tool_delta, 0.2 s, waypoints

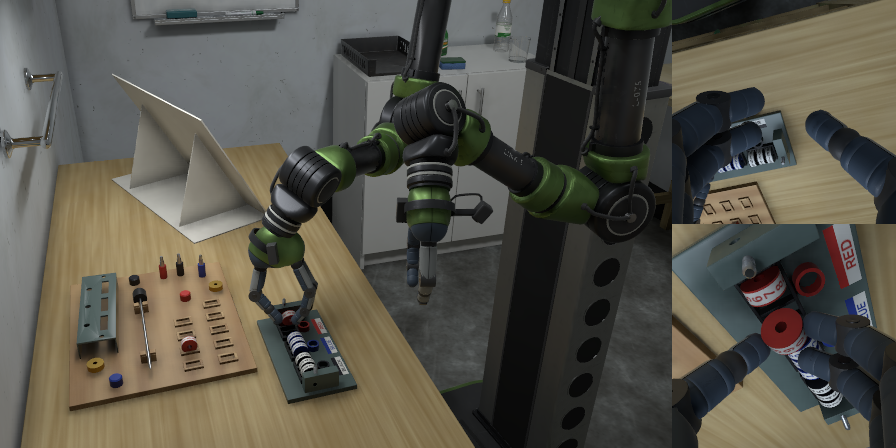R -75 656 921, 14 96 -23, 99 -15 -3, 17, tips 0 -17 145, 12 19 147, -12 15 146. L 125 520 802, 0 100 0, -3 0 -100, 25, tips 0 22 145, 12 -20 146, -12 -21 147. Base. Camera 710, 0 47 88, 100 -1 0

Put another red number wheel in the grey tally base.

R506496511500500500485t500503499i500495499m500500500 L500500500500500500501t500500500i500500500m500500500 B500500500
